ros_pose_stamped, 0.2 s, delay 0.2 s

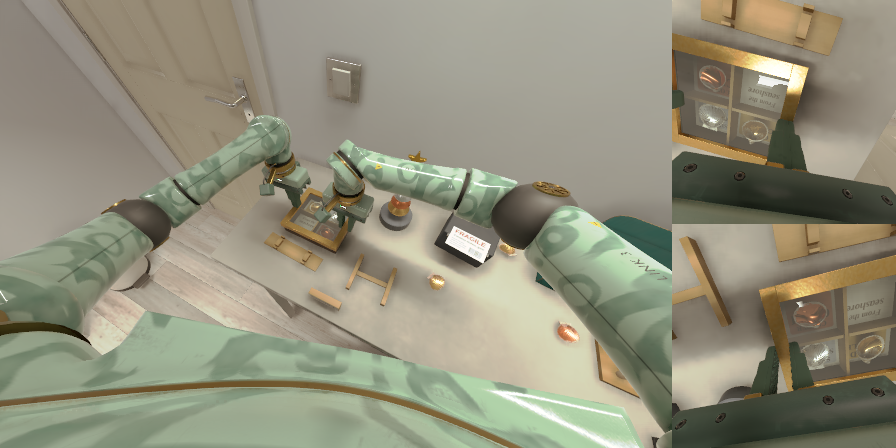R 447 42 48, 0 0 -100, 30 95 0, 15. L 494 192 55, -3 -13 -99, 30 94 -13, 0. Base. Camera 120 12 552, 54 10 -84, 17 -98 0
right_pose: {position: {x: 0.4474, y: 0.0421, z: 0.0484}, orientation: {x: 0.154, y: 0.988, z: -0.001, w: 0.000}}
right_gripper: {position: 0.0154}
left_pose: {position: {x: 0.4936, y: 0.1924, z: 0.0547}, orientation: {x: -0.153, y: -0.986, z: 0.066, w: 0.007}}
left_gripper: {position: 0.0000}
base: {forward: 0.0000, left: 0.0000, turn_left: 0.000}

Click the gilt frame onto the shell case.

right_pose: {position: {x: 0.4477, y: 0.0431, z: 0.0454}, orientation: {x: 0.153, y: 0.988, z: 0.000, w: 0.000}}
right_gripper: {position: 0.0000}
left_pose: {position: {x: 0.4931, y: 0.1923, z: 0.0536}, orientation: {x: -0.153, y: -0.986, z: 0.067, w: 0.009}}
